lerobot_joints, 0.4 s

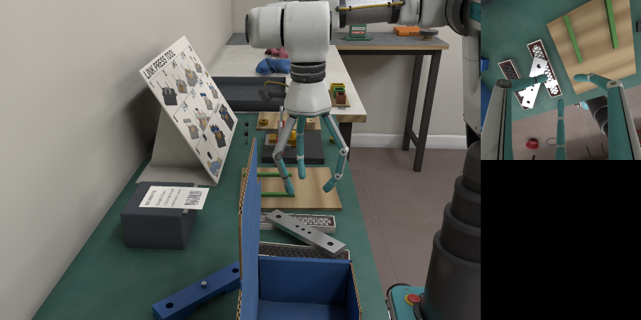R joints 91 1 -85 90 -93 95 46, 401 181 77, -3 1 -100, -74 -68 2, 64, tips 0 -39 200, 33 19 200, -33 19 199. Torso joints 280. Base. Camera 409 926 480, 14 -89 -43, -99 -15 -2
{"j1.pos": 90.8, "j2.pos": 0.8, "j3.pos": -85.1, "j4.pos": 90.1, "j5.pos": -93.1, "j6.pos": 94.5, "j7.pos": 46.4, "grip.pos": 37, "thumb_x.pos": 0.0, "thumb_y.pos": -38.5, "thumb_z.pos": 199.7, "index_x.pos": 33.1, "index_y.pos": 19.0, "index_z.pos": 199.7, "middle_x.pos": -33.2, "middle_y.pos": 19.1, "middle_z.pos": 199.3, "t1.pos": 280.5, "forward.pos": 0.0, "left.pos": 0.0, "turn_left.pos": 0.0}

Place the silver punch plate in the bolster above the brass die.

{"j1.pos": 90.9, "j2.pos": -10.1, "j3.pos": -87.1, "j4.pos": 79.1, "j5.pos": -95.5, "j6.pos": 92.6, "j7.pos": 38.0, "grip.pos": 37, "thumb_x.pos": 0.0, "thumb_y.pos": -38.6, "thumb_z.pos": 199.6, "index_x.pos": 32.8, "index_y.pos": 19.2, "index_z.pos": 199.7, "middle_x.pos": -32.8, "middle_y.pos": 19.0, "middle_z.pos": 199.3, "t1.pos": 280.4, "forward.pos": 0.0, "left.pos": 0.1, "turn_left.pos": 0.0}
